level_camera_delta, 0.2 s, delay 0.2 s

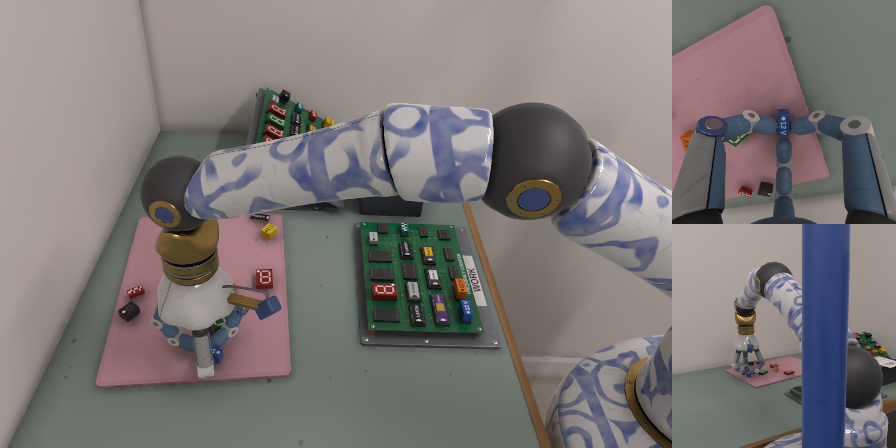R -135 574 437, 1 100 1, -71 1 -70, 20, tips 0 -18 133, 15 9 133, -16 9 133. Base. Camera 594, 4 63 78, 100 -6 0

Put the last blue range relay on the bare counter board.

R500500500500500500493t500505499i495497497m500500500 B500500500
